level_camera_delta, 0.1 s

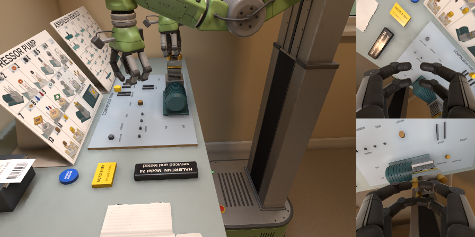R -18 280 847, 12 99 -2, 14 0 99, 10, tips 18 -13 130, 18 13 131, -18 6 130, -18 -6 130. L -131 272 602, 0 100 0, -69 0 73, 15, tips 19 15 131, 18 -16 131, -18 -15 130, -18 15 130. Base. Camera 1278, 0 55 84, 100 0 0

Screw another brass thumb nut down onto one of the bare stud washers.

R497501491500558500490t500504498i500491496m500496498r500504498 L500500500500500500500t500500500i500500500m500501500r500500500 B500500500
